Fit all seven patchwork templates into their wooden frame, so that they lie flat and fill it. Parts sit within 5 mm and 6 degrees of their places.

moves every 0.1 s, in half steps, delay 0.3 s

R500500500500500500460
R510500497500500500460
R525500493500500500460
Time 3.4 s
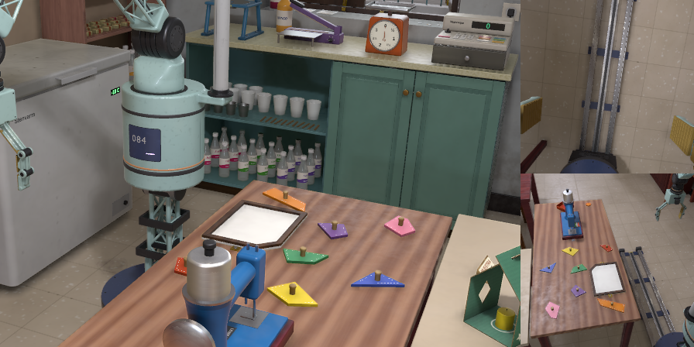C520 R335668662500600500408500538176e367497735

R552500486500498500460
R579502477500496500460
R602502469500496500460
R612502466500496500460
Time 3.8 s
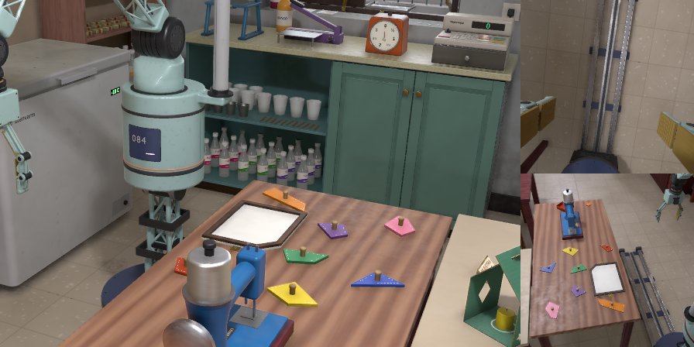C520 R339668661500600500408500538140e369496735

R614502467500494500460
R614502467500494498460
R614504467500496498461
R612504466498496498500
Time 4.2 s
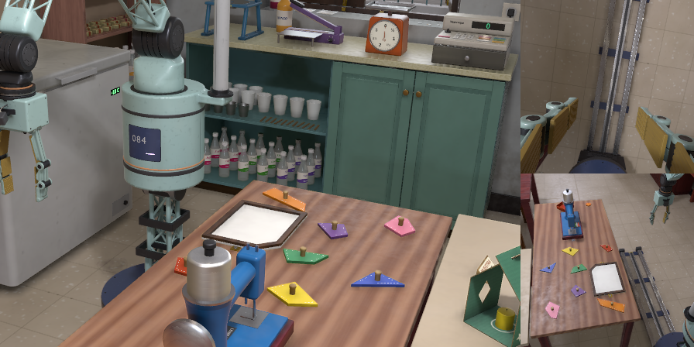C520 R359669655499600500406499535083e380496731

R614506467498494498500
R614506467
R612506466500496496500
R612506466500496496500
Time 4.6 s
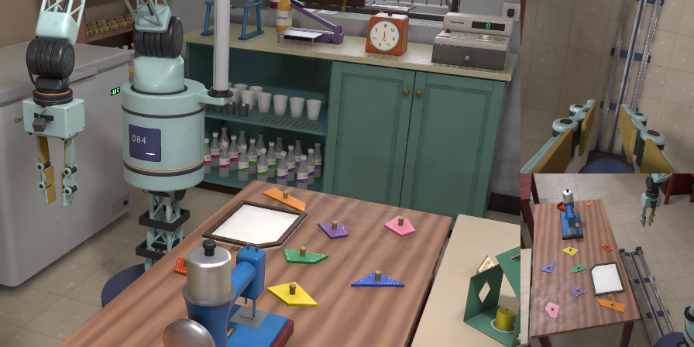C520 R382669648499600500405499532036e394497726

R612506468498494498500
R614508467498494498500
R614508469
R612510466498496496500
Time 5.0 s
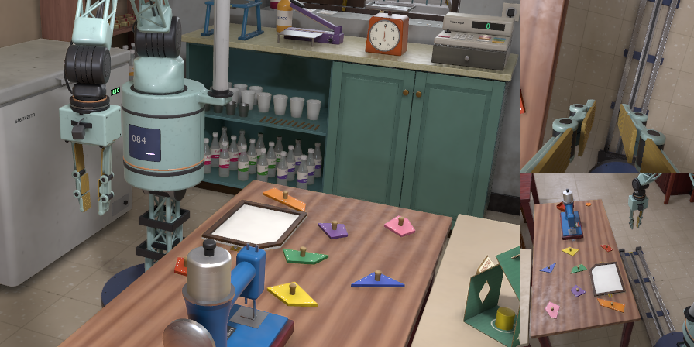C520 R402670641499600501404499530036e408500722

R614508467498494498500
R614510467498494498500
R615512465498496498500
R612510466498496496500
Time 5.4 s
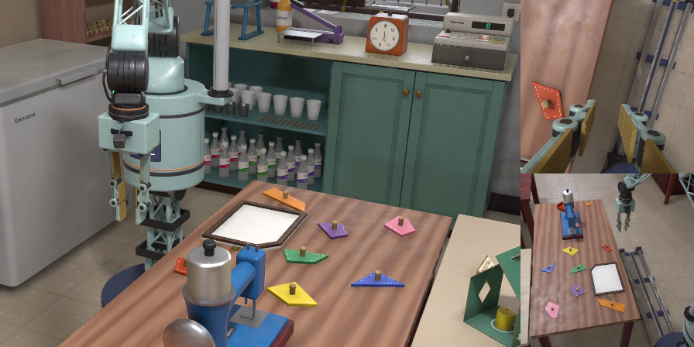C520 R426672634499600501404499526036e422505718

R612512466498496496500
R612512466498496498500
R612514466498494498500
R614514467496494498500
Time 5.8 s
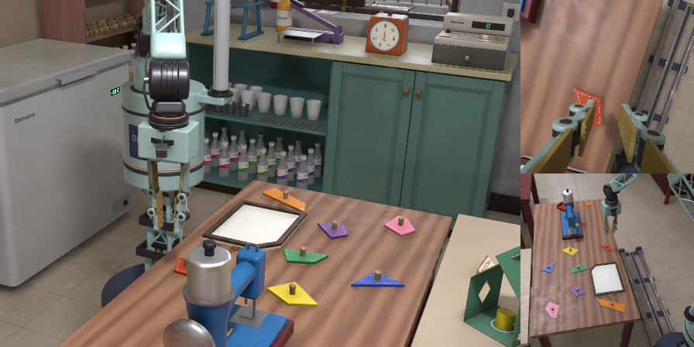C520 R452674626499600501403499523036e436512714

R612518466496496498500
R612518466496496498500
R612520466498496496500
R610520466498494496500
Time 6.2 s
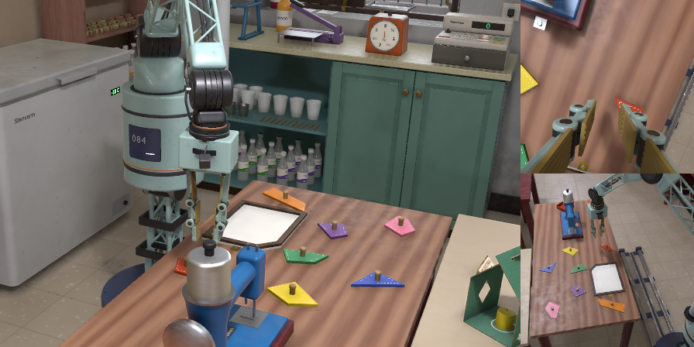C520 R475677619499600501402498519036e450522711

R610524466
R610528466496496498500
R600528469496496498500
R585528475496496498500
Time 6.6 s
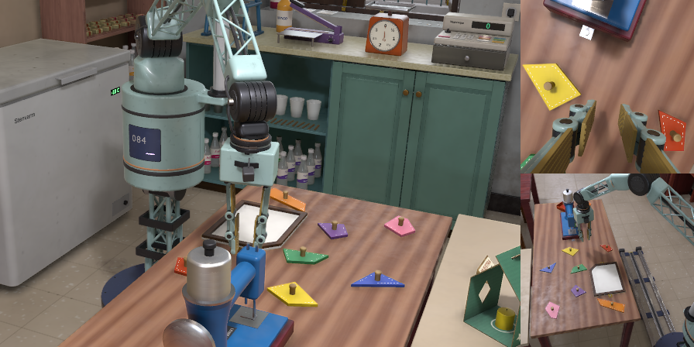C520 R498681612499600502401499516036e463535707

R561522481
R540518486
R519510492
hold
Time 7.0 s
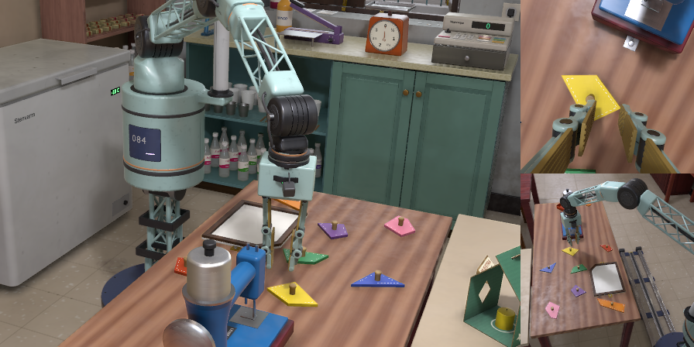C520 R517686606499600501401498514036e475551704

R500500498498498498500
hold
hold
R500502500
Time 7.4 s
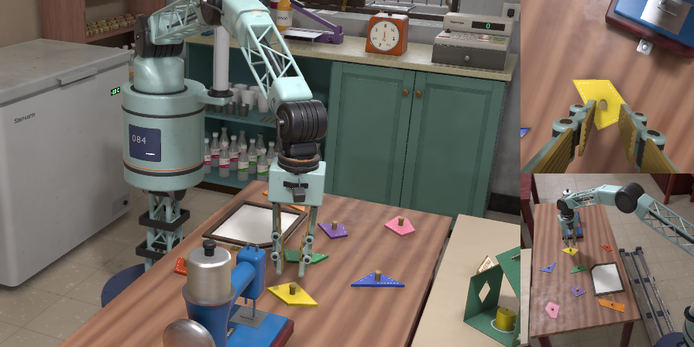C520 R521688605499600500401499513036e478556704

R504510498
R510524497
R510538497
R506544499
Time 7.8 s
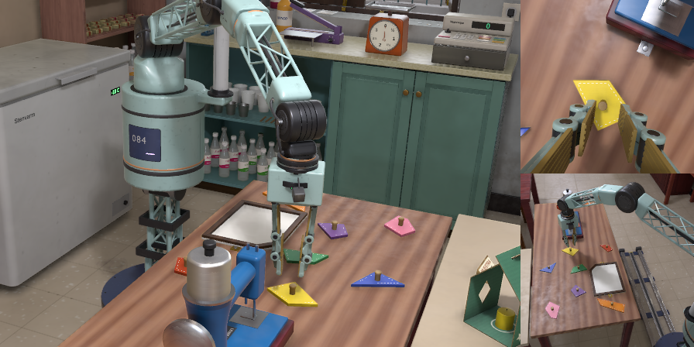C520 R521688605500600500401500513036e478556704

R502544500
R502536500498500498463
R500522500
R500512500
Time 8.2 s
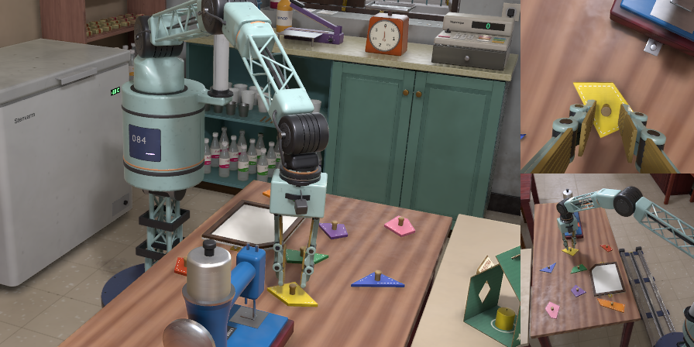C520 R523694604499600500401499513036e479562702

R500504500500500500500
hold
hold
hold
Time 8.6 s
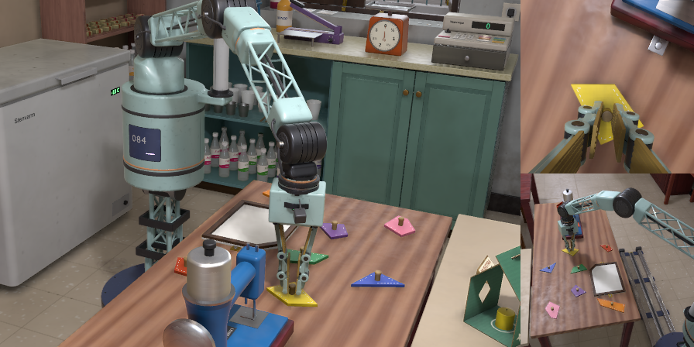C520 R523700604500600500401500513015e479564702

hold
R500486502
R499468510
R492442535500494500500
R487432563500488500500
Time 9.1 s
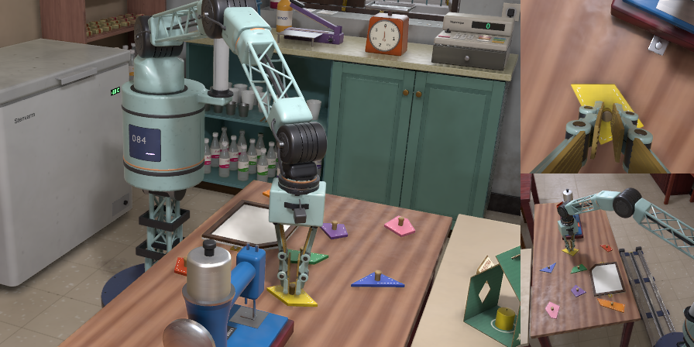C520 R523700604500600500401500513013e479564702

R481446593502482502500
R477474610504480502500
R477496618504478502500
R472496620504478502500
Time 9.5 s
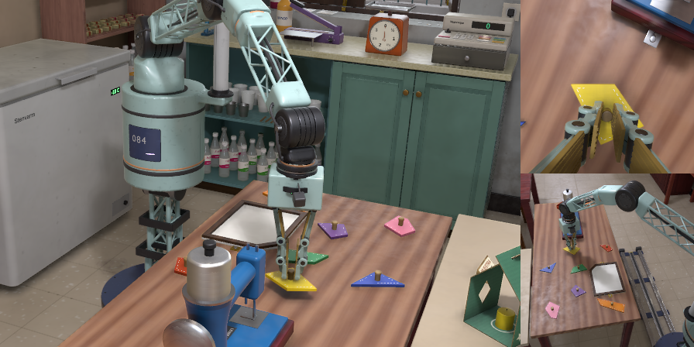C520 R521690611501600499400501509015e478549706

R474498620506478503500
R474500620506478503500
R476500620506478503500
R474500620506478503500
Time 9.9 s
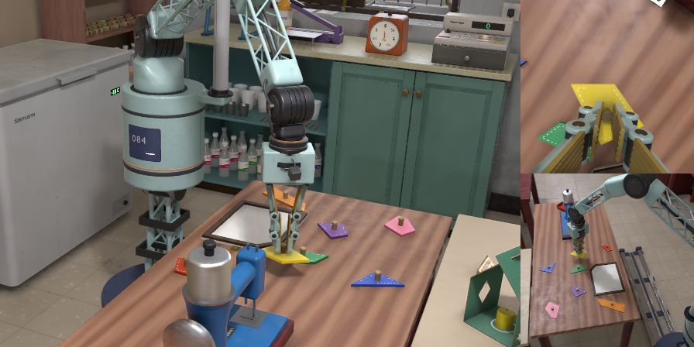C520 R518687631501600497400501496014e477527717

R474502620506478503500
R474502620506478503500
R476500620506478503500
R475500618506476503500
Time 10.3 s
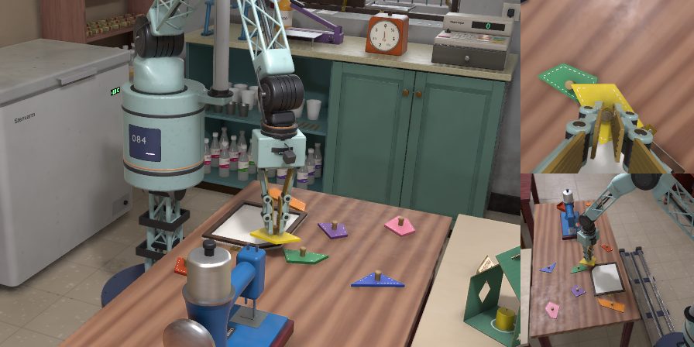C520 R513687658501600497402500478013e477512728

R475500618506476503500
R475500618506478501500
R475504618504478500500
R475508616504478502500
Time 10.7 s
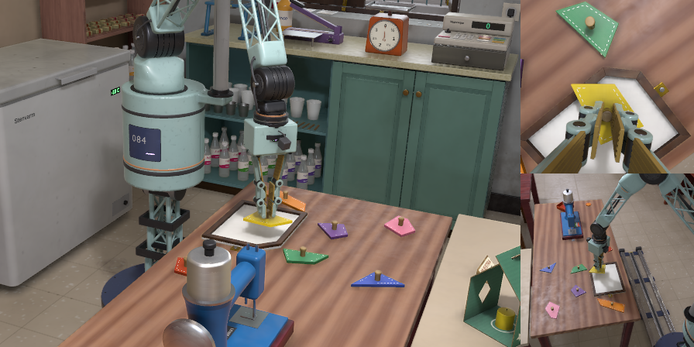C520 R508687683500600498407499463013e477501737

R481522598504482502500
R486534575506486503500
R491540541
R496530520
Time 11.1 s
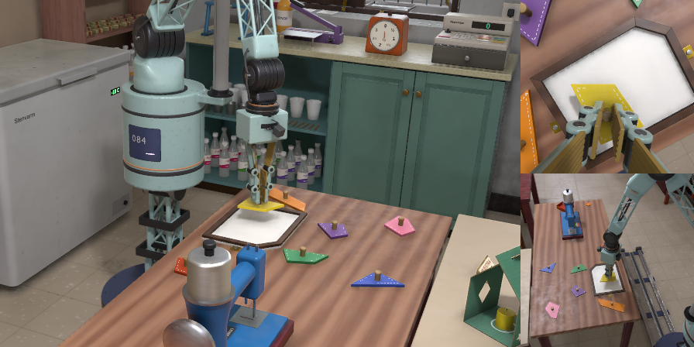C520 R503687707501600497414500448013e479494746

R498516504502500500500
hold
hold
hold
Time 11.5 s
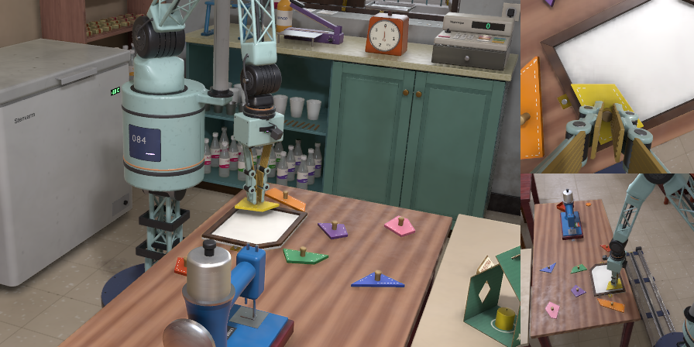C520 R501693717500600499418500443013e483496746

R502504500
R502510500
R502514500
R500514500
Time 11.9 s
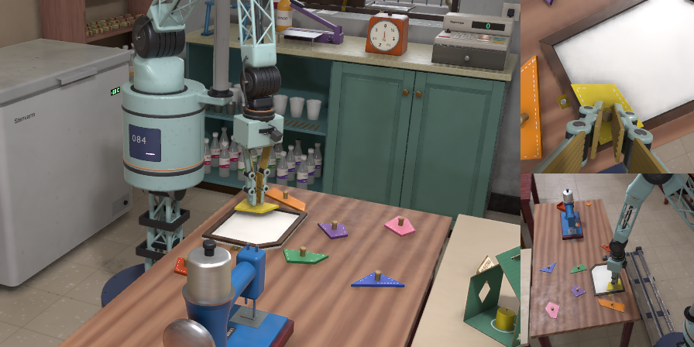C520 R501695718500600500418500443013e483497745

R500512502
R500510502
R498506504
R498502504
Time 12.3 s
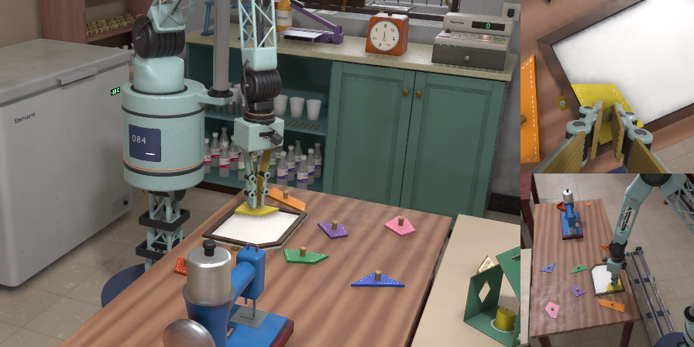C520 R501697718500600500418500443013e484499744

hold
R500502502
hold
hold
